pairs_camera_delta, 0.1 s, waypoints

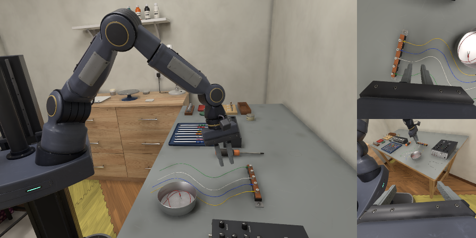R -422 136 277, 68 31 66, 57 34 -75, 110. L 157 138 685, 25 95 19, -97 25 4, 22. Camera 465, -7 -94 -34

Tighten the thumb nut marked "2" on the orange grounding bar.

R: position x=+0 y=+0 z=+0 rotation rx=+0.0 ry=+0.0 rz=-0.1 | L: position x=+26 y=-7 z=+10 rotation rx=+3.6 ry=+1.2 rz=+3.1
